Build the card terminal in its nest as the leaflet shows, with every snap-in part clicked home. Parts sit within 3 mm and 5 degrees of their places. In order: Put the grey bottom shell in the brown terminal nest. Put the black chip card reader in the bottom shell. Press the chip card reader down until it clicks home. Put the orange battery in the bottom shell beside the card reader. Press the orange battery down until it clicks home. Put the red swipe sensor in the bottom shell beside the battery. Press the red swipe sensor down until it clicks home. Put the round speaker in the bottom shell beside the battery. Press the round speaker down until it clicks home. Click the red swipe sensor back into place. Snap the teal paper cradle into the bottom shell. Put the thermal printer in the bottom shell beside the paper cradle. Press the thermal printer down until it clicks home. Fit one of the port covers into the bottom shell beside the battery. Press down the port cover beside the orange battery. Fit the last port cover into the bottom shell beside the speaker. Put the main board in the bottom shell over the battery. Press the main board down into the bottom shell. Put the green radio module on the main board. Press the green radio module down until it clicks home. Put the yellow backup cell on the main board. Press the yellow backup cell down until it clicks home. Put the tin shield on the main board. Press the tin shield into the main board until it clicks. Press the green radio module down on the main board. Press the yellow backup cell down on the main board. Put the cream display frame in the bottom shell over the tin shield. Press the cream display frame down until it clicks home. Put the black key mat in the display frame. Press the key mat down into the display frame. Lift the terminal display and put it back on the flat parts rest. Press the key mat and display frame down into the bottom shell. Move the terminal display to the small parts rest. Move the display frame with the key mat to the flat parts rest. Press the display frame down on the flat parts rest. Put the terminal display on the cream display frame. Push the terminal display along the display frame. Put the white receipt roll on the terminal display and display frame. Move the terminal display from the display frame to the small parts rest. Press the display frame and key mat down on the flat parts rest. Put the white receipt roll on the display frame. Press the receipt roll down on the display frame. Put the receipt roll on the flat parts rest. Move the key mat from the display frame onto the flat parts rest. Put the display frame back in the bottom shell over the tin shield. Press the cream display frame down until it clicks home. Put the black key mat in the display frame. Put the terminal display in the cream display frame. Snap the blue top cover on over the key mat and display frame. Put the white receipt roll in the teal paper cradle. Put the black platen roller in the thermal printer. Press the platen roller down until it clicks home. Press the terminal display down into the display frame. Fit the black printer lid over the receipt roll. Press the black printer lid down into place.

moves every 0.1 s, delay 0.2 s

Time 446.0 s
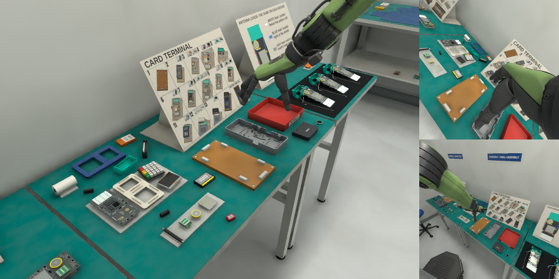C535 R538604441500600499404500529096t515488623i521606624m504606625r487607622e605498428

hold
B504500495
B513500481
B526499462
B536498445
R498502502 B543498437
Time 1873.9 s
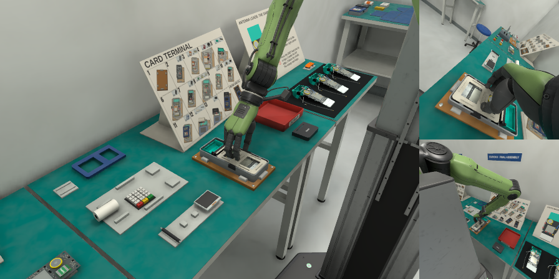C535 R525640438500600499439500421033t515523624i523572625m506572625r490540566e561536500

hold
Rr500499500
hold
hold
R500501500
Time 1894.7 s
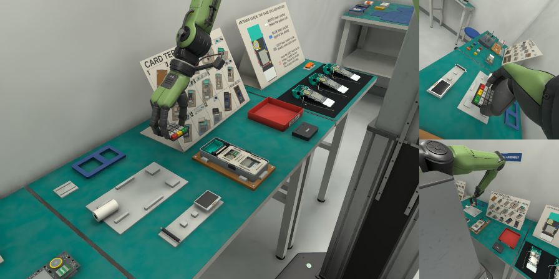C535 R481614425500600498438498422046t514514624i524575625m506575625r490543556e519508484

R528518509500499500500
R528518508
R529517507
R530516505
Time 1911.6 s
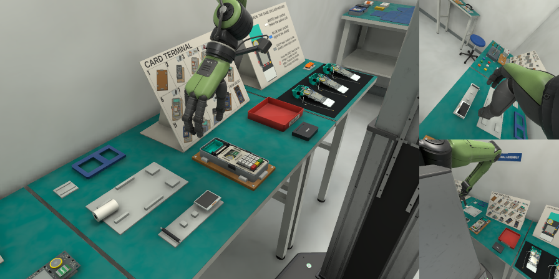C535 R502594402501600499439500421063t515508624i524586625m506586625r490540566e512495477

hold
hold
R500500500
hold
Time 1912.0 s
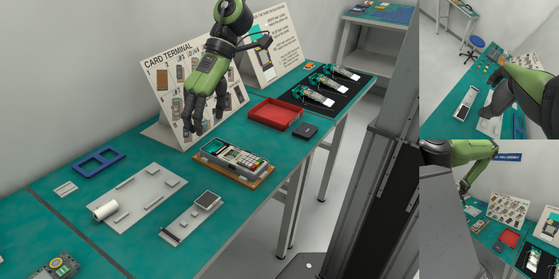C535 R502592401501600499439500421063t515508624i524586625m506586625r490540566e509491473

R500501500
R500505500e500504500
R500510500e500510499
R500516500e499515499
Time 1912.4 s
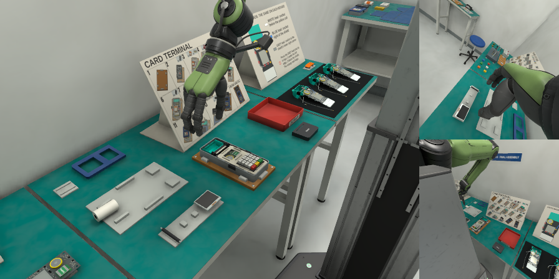C535 R502592401501600499439500421063t515508624i524586625m506586625r490540566e509491473

R500521500e500520500
R500525499e500523501
R500529499e501525502
R500528499e501525502
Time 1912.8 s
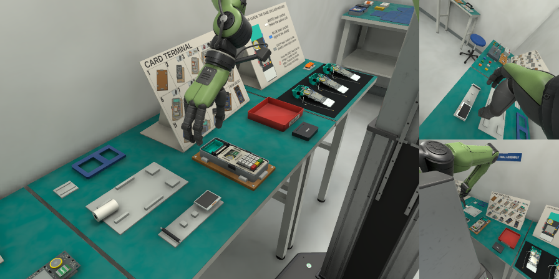C535 R502600401501600499439500421063t515508624i524586625m506586625r490540566e509497473

R500528498e501524501
R500526497e500523500
R501525497e500523500
R501526497e500523500
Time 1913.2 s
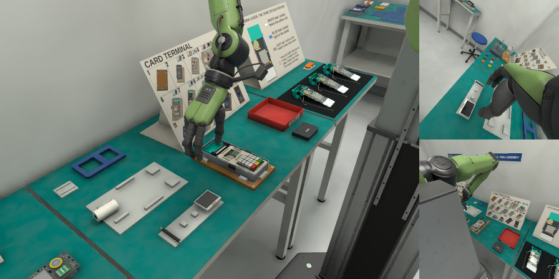C535 R502611401502600499439500421063t515508624i524586625m506586625r490540566e509508473

R500526497e500523500
R500526498e500523500
R500525498e500523499
R500526497e500523500
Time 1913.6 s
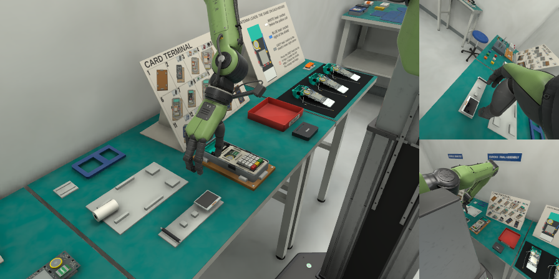C535 R502620401502600499439500421063t515508624i524586625m506586625r490540566e509518473

R500526497e500523500
R500526498e500523500
R501526498e500523500
R501525498e500523500
